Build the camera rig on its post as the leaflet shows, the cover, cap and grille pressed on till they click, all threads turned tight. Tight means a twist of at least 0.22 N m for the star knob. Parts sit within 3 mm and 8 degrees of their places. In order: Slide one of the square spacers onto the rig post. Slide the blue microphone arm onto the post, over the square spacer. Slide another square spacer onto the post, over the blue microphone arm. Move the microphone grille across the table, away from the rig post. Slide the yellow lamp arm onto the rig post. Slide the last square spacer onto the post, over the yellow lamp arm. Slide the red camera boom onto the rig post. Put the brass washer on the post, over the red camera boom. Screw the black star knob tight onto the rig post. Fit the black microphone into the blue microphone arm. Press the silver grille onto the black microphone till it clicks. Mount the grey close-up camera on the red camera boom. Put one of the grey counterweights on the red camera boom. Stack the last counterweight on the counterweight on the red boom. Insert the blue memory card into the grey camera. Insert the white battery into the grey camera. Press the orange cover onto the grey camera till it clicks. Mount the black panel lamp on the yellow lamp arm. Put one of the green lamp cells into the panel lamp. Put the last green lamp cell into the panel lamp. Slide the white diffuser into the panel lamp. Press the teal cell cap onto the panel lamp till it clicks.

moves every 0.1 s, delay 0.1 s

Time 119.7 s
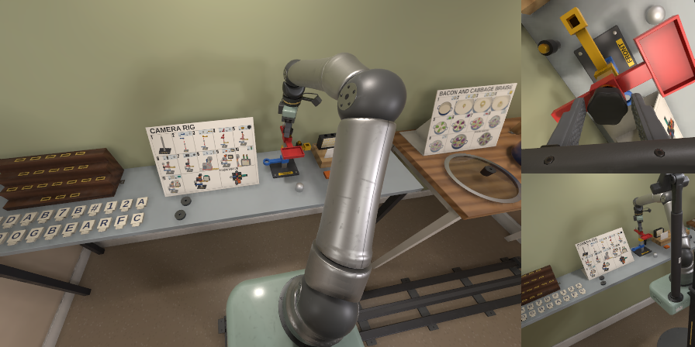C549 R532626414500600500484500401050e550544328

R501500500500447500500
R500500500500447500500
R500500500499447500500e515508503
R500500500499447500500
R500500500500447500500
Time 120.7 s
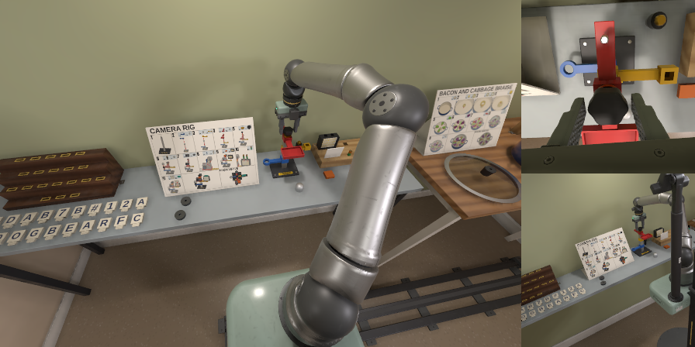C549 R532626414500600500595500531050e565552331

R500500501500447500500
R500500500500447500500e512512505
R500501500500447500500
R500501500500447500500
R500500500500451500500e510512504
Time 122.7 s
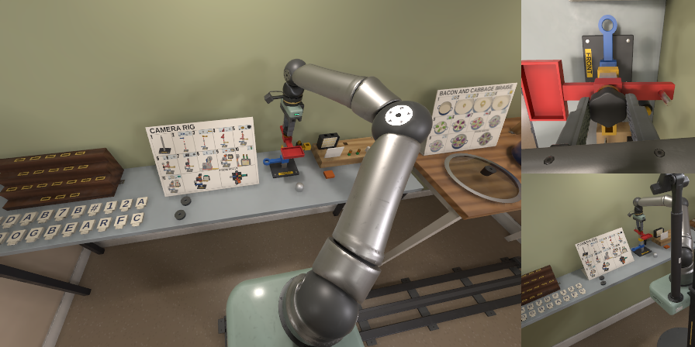C549 R532626414500600500476500597038e575561335

R500500500500545500500e492490496
R500500499500552500500
R500500499500552500500
R500500499500552500500e489489496
R500500499500552500500
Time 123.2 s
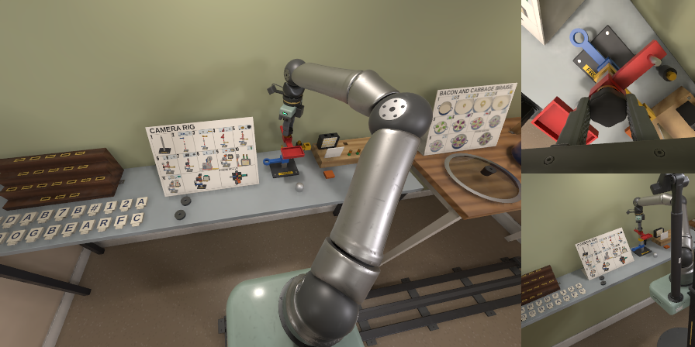C550 R532626414499600500556500583038e571556333

R500500499499552500500
R500500499499552500500e488491497
R500500498499552500500
R500500498499552500500
R499500498499552500500e488493498
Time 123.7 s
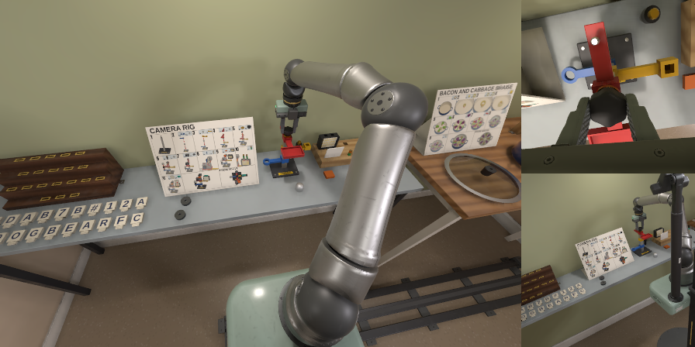C550 R532626414500600501600500498038e564551330

R499500498499551500500
R499500498500542500500
R499500499500532500500
R499500499499527501500
R499500499500527501500e496498499
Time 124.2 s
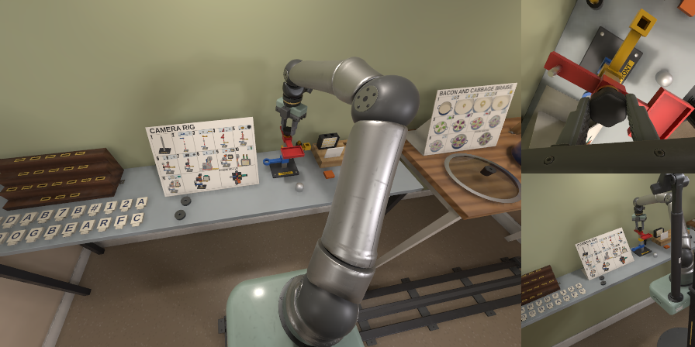C549 R532626414500600501568500427038e557547329

R499500499500527500500
R499500499500527500500
R499500499500527500500
R499500499500527500500
R498500499500527500500
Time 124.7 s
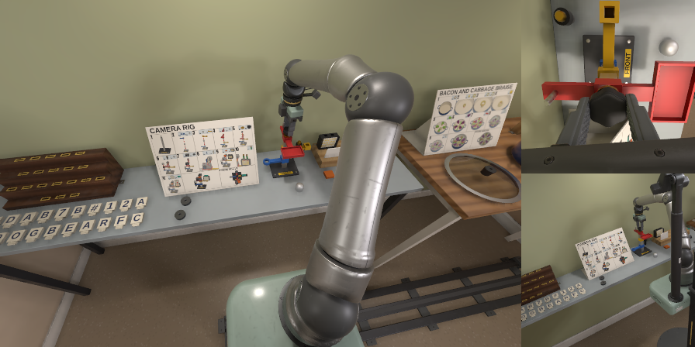C550 R532626414500600500522500403038e554546329

R498500499500526500500e496498499
R499500499500520500500
R499500499500513501500
R499500499500510500500
R498500500500510500500
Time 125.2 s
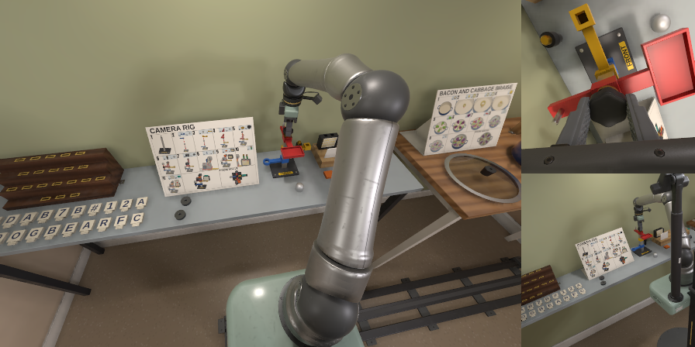C550 R532626414500600500486500401038e551545328

R500500500500500500500
hold
hold
R500500500500498500500
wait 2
R500500500500505500500
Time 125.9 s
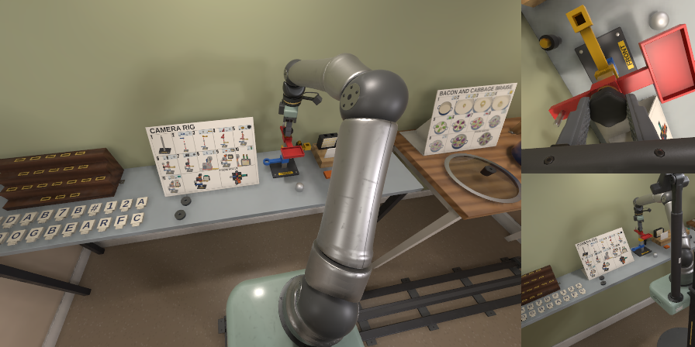C549 R532626414500600500483500401038e551545328

R500500500500515500500
R500500500500523500500
R500500500500525500500
R500500500500521500500
R500500500500500500500
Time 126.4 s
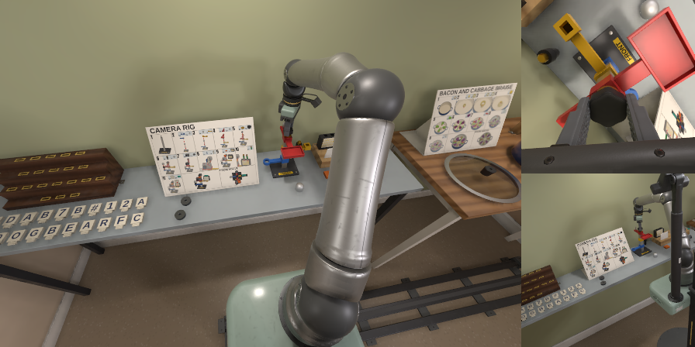C549 R532626414500600500458500409038e549544328

hold
hold
hold
hold
R500500500500498500510
R500500500500498500509
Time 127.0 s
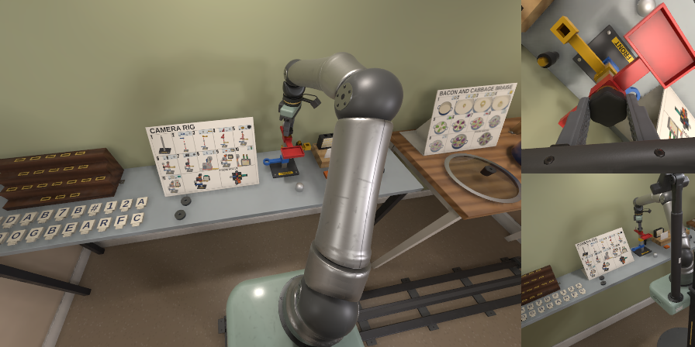C549 R532626414500600500456500410038e548544328

hold
R500494500
R500483500
R500474499500497500500
R501469499499491499500
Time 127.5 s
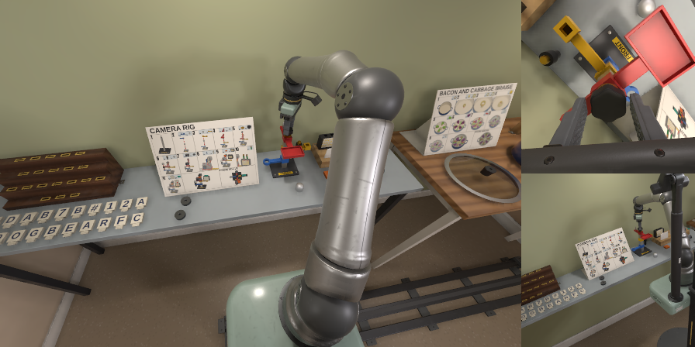C550 R532623414500600500458500409047e548543327

R503468497499486498500
R504469494499483498500
R507471488499482497500
R509475484500482497500e505488483
R513484481500482498500
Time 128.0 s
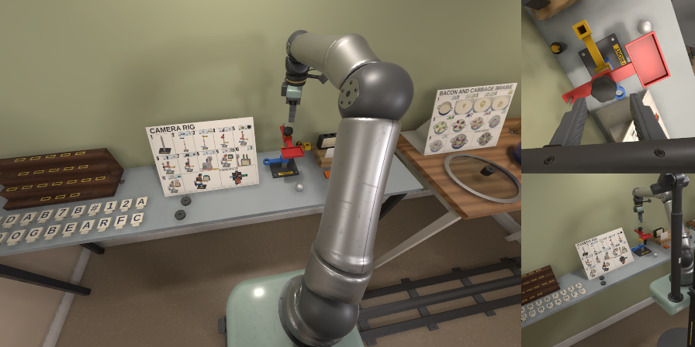C550 R534606411504600499483500401047e548539322

R519495480499482498500
R519508486499482497500
R519518494500482497500
R517524502501481498500
R514527508501481498500
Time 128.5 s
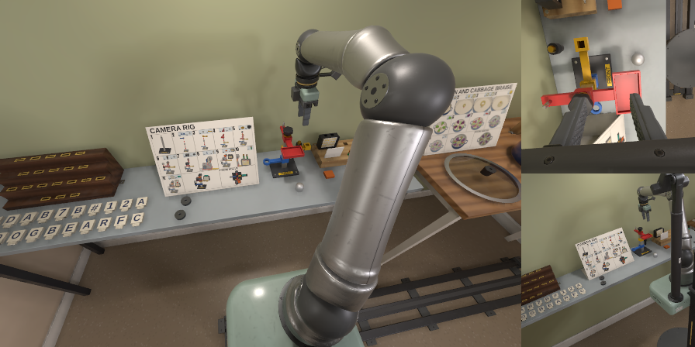C549 R543606403509600501518500402047e552534313

R511527512501482497500
R509527516501482498500
R508526517501482498500
R507525519501481498500e511514517
R505524521502481498500e511516517
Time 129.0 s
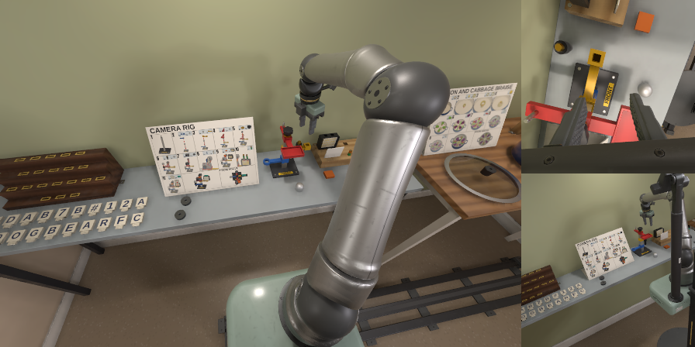C550 R550620410511599507552500414047e556539319

R505524522502482498500e509516517
R503523522502482498500e508516517
R502523522502481498500e508517516
R502523522502481498500
R502523523503482499500
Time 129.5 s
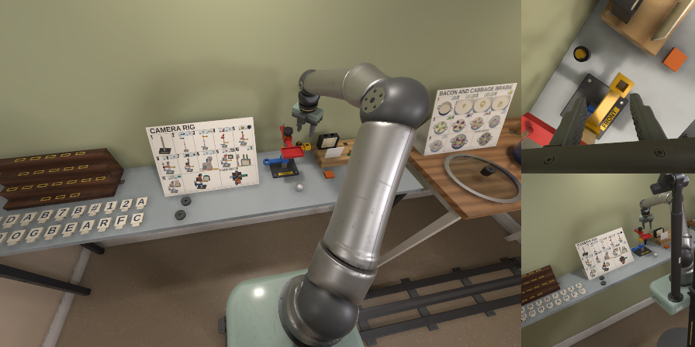C549 R552634422511598514579499439047e561548329

R501523524503482499500
R501523523503481499500
R500523522503481499500
R501523521503482499500
R500524518502483499500
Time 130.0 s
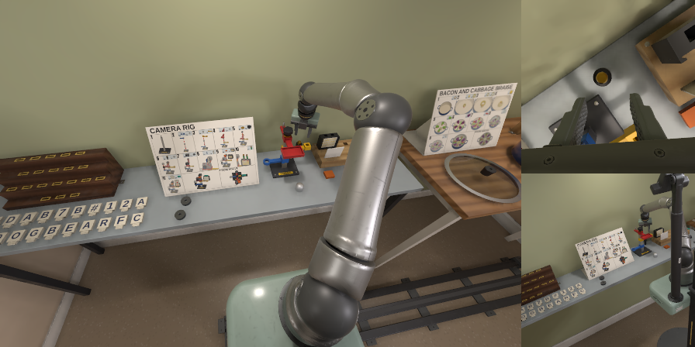C549 R553647434507597522596500471047e566560338

R500522513502485500500
R499515507502490500500
R500506502
hold
hold
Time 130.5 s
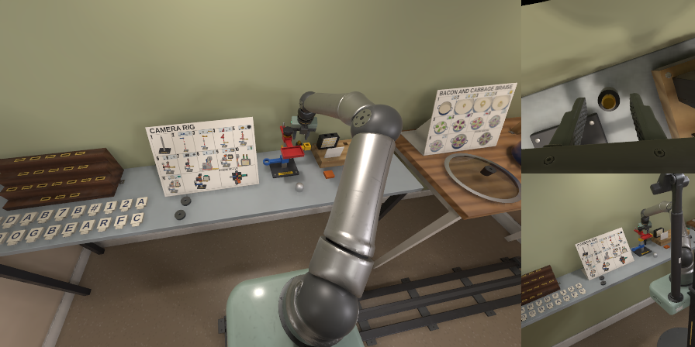C550 R552656440502597525600499493047e568568342

R500502500
R500509499e504505501
R500518499
R500523499
R499525499
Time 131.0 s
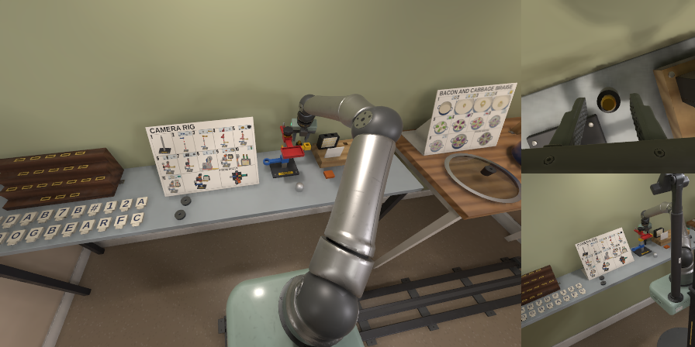C549 R552660440503597526600499493047e569570343

R500520500
R501514500
R500507500
hold
hold
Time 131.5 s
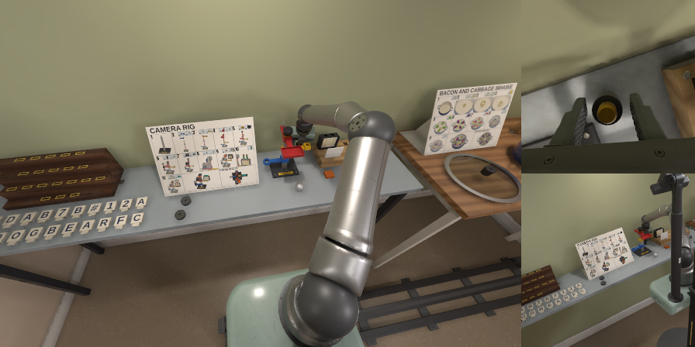C550 R552669440503597526600499492047e569574345

R500499500500500500460
R500500500500500500460
R500500500500500500460
hold
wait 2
R500490500
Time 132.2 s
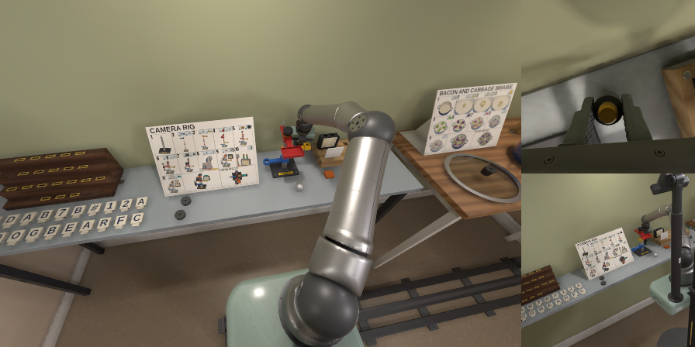C549 R552669440503597526600499493029e569573345

R500477500500499500500
R499463499500496500500
R498453499500494500500e505483488
R496448498500493500500
R494447496500492501500
